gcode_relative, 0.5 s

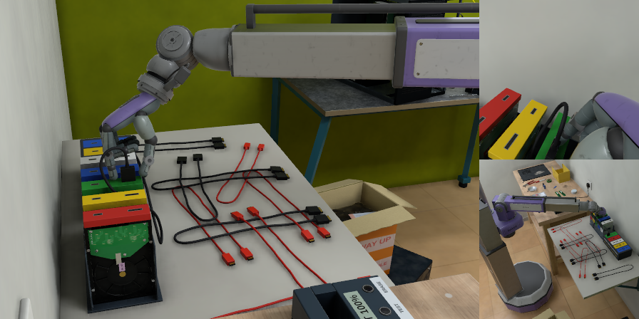R 676 -476 179, 11 36 -93, 95 -30 0, 14, tips 16 24 122, 15 74 123, 7 33 79, -8 29 72, -18 31 64. Base. Camera 1003 318 604, -52 -74 -43, -82 57 2

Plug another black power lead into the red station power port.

G91 G1 X-2.7 Y-9.2 Z37.5 A0.1 B0.1 C0.5 S13.3
M100 (thumb) -1.1 1.3 -0.2
M100 (index) 0.0 -1.5 0.0
M100 (middle) -0.4 0.7 3.9
M100 (ring) 0.1 2.1 3.3
M100 (little) -0.1 0.9 4.2
